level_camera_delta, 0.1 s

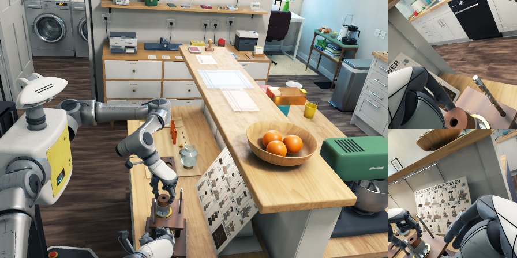R -56 798 720, -27 50 82, 95 0 31, 19, tips 16 33 134, 25 69 135, 6 68 135, -11 69 131. L -40 868 961, 1 100 1, -92 0 40, 24, tips 14 -22 134, 17 -76 136, 7 -48 68, -11 -47 60. Base. Camera 1888, 4 50 86, 100 -8 0

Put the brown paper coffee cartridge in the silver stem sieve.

R500500500500500500501t500500500i500500500m500500500r500500500 L499508500500500500485t499488498i501512498m500500500r500500500 B500500500
